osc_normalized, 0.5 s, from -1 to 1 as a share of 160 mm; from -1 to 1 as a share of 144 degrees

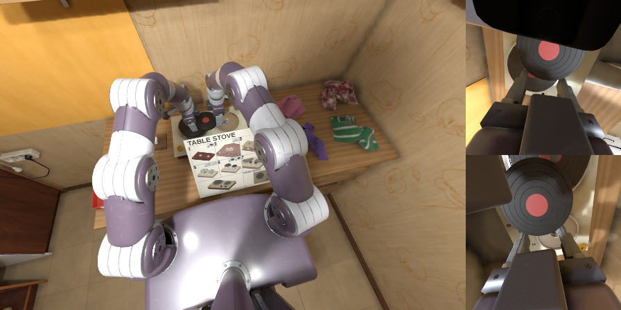R 577 -78 143, 4 3 -100, 100 -2 4, 61. L 576 41 146, 19 -7 -98, -98 0 -19, 61. Base. Camera 8 -16 824, 46 -11 -88, -23 -97 0

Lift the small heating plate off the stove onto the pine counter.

[-0.152, 0.470, -0.003, 0.000, 0.000, 0.000, -0.28, -0.148, 0.475, -0.005, 0.000, 0.000, 0.000, -0.28, 0.000, 0.000, 0.000]
